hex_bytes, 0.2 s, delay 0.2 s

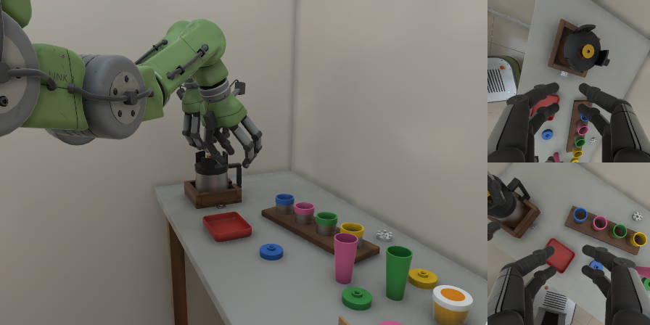R -14 220 842, 26 91 33, 85 -5 -53, 42, tips 18 -29 147, 18 29 147, -18 29 147, -18 -29 147. L -85 224 993, 18 97 16, 74 -24 62, 29, tips 18 23 147, 18 -23 147, -18 -23 147, -18 23 147. Base. Camera 1258, 0 27 96, 100 0 0

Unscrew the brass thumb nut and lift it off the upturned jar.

804801803800800800AB8800800800800800800800800800800800800800800800800800800C3E80080080080080080080080080080080080096F72C8B4
